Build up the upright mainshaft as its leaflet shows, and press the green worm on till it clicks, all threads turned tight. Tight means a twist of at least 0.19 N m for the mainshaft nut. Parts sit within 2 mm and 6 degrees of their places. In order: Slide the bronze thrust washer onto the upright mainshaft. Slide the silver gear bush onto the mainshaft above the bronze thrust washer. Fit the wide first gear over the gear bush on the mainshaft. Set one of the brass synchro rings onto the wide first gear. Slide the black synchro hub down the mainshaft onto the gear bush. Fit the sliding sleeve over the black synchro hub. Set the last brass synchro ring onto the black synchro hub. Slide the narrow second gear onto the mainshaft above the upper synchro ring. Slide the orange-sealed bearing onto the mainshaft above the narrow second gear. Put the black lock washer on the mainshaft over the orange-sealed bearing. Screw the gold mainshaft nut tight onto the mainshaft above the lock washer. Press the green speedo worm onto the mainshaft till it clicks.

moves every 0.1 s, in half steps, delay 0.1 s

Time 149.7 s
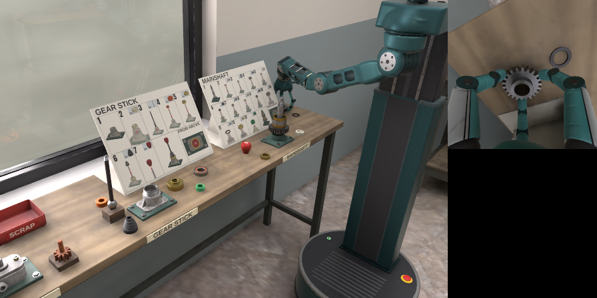C528 R580681709500600500491500400063t500459652i534520652m465520652e612625634

hold
R500496500
R500488500e500488500
R500474500e500474500
R500458500e498460501
R500448500e498454501
R500438500e498454501
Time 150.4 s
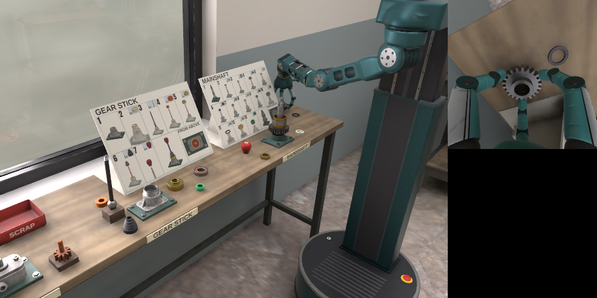C528 R580675709500600500491500400063t500459652i534520652m465520652e612618634

R500440500e498456501
R502448499e500458500
R502454499e500456500
R502454499e500456500
